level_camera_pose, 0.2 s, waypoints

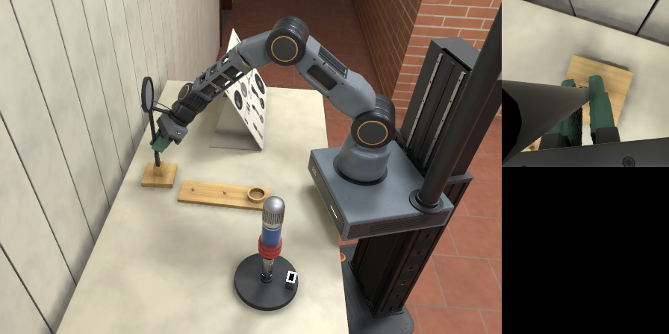R -257 802 989, -60 76 -27, -42 -1 91, 11. Base. Camera 1753, 2 66 75, 100 -4 0
R436700497440576473458499591011 B500500500

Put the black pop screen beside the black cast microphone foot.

R436689497440576474459499591000
